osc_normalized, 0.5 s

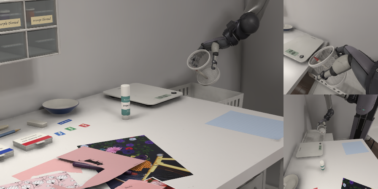R 535 -222 96, 45 36 -82, 67 -74 4, 75, tips 12 -7 104, 18 81 106, 3 81 106, -10 79 103. Camera 823 1318 418, -5 -96 -26, -100 6 -1

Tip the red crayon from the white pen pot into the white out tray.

[-0.097, -0.550, -0.140, -0.397, 0.400, 0.011, -0.50, 0.000, 0.000, 0.000, 0.000, 0.000, 0.000, 0.000, 0.000, 0.000, -0.003, 0.008, -0.002]
